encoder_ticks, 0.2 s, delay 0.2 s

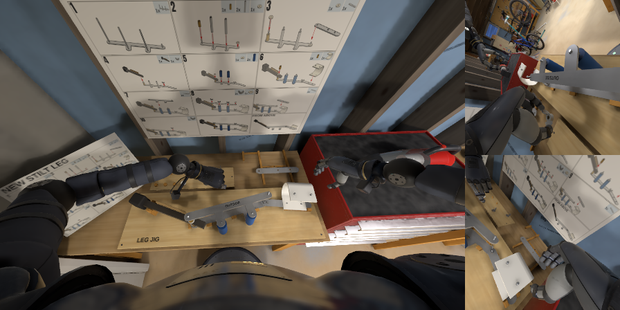R joints 17 100 -51 123 78 -17 7, 385 -362 250, -1 9 -100, 90 43 3, 48, tips 15 15 124, 21 78 126, 4 78 125, -12 79 122, -28 81 110. L joints 52 42 -86 103 83 -39 -69, 430 47 146, 31 -15 -94, 37 93 -2, 21, tips 15 -23 124, 15 -72 125, 6 -45 63, -10 -42 56, -22 -42 51. Torso joints 907. Base. Camera 124 -3 777, 59 -3 -80, -4 -100 0
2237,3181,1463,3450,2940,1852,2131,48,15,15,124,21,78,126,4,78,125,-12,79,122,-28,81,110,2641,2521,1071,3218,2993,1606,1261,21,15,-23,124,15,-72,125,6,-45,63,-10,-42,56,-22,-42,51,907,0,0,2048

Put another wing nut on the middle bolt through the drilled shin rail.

2237,3182,1463,3451,2939,1852,2131,47,15,15,124,21,78,126,4,77,125,-12,79,122,-28,81,110,2567,2596,1105,3509,2593,1540,1753,5,16,-34,122,16,-60,123,7,-44,63,-11,-41,57,-22,-42,51,906,0,0,2048
